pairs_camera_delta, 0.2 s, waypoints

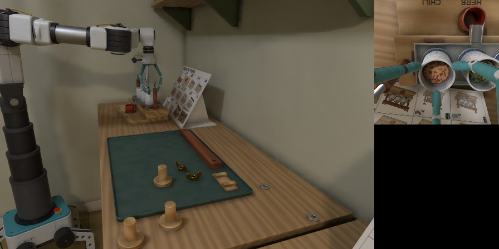R -203 -185 1405, 0 95 32, 7 -32 94, 57, tips 0 -36 200, 31 17 199, -29 16 199. Base. Camera 426, 1 -95 -32

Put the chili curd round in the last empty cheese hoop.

position x=+0 y=+1 z=+0 rotation rx=-0.1 ry=+0.0 rz=+0.1 grip=+7 thumb thumb_x=+0 thumb_y=-2 thumb_z=+0 index index_x=+1 index_y=+1 index_z=+0 middle middle_x=-5 middle_y=+3 middle_z=+0 | base forward=+0 left=+0 turn_left=+0.0
